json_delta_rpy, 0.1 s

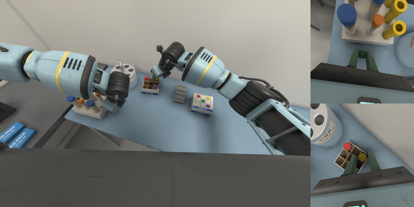R 648 4 78, 37 31 -88, 64 -77 0, 35. L 454 225 59, 17 46 -87, 94 -35 0, 23. Base. Head 1 57. Camera 184 2 497, 55 1 -84, 3 -100 0

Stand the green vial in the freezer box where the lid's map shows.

{"right": {"position": {"x": 0.0, "y": -0.4, "z": 0.2}}, "left": {"grip": 0.18}}
